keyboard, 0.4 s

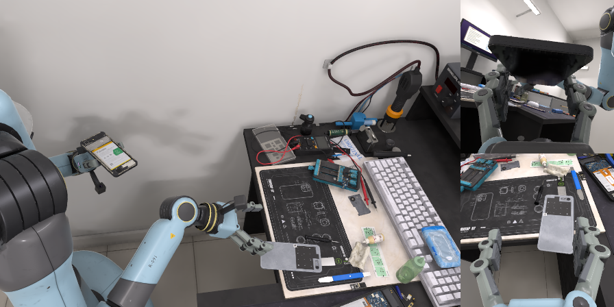R 118 810 431, 85 51 12, 11 4 -99, 91. L -288 785 621, 67 -64 -38, -64 -24 -73, 71. Camera 1656, 4 77 63, 100 -5 0

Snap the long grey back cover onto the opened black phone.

R> d25 f32 s24 k7 e8 j11 L> x15
